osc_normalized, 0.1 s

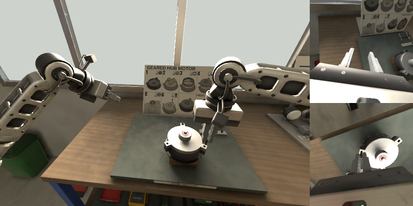R 420 -129 151, 0 1 -100, 8 100 1, 8. L 536 218 215, 65 -28 -71, -39 -92 0, 44. Base. Camera 130 9 440, 86 8 -51, 10 -100 0

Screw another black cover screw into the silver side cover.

[0.003, 0.002, -0.013, 0.000, 0.000, 0.000, 1.00, 0.000, 0.000, 0.000, 0.000, 0.000, 0.000, 0.20, 0.000, 0.000, 0.000]
